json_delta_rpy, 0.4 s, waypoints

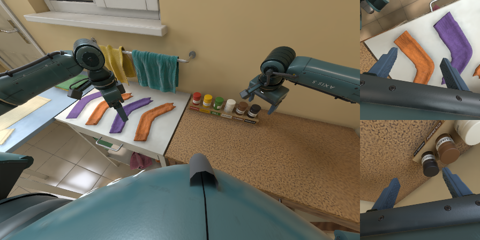R 522 -271 929, 24 -31 -92, 78 63 -1, 81. L 400 287 934, 0 0 -100, 71 70 0, 82. Base. Camera 106 11 1270, 64 9 -76, 14 -99 0

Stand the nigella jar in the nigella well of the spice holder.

{"right": {"position": {"x": -68.1, "y": -6.5, "z": 14.3}, "rotation": {"roll": 1.3, "pitch": 1.4, "yaw": 14.1}, "grip": 0.91}, "left": {"position": {"x": -0.2, "y": -0.1, "z": 0.2}, "grip": 0.92}, "base": {"forward": -0.1, "left": -0.1, "turn_left": 0.0}}
